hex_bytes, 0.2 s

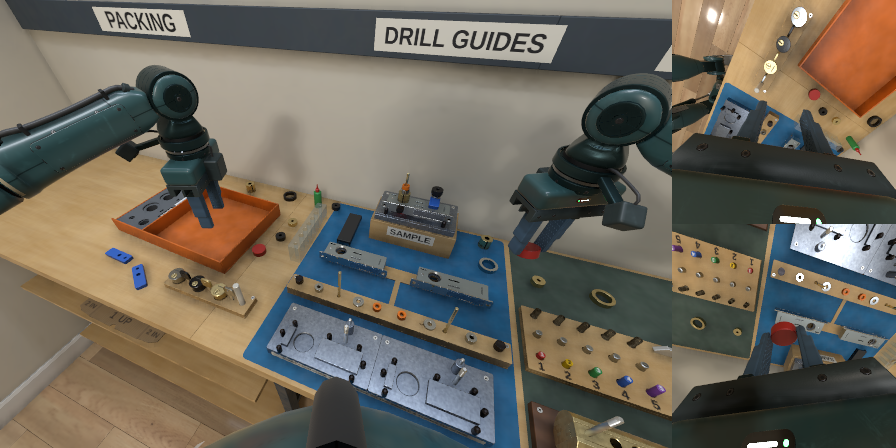R 305 313 307, 0 100 4, -99 0 -12, 34. L -232 326 405, 0 100 -1, 2 1 100, 47. Base. Head 0 41. Camera 546, 0 66 75, 100 0 0

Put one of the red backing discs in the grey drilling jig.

800800800800800800C688008008008008008009177F1936696800800
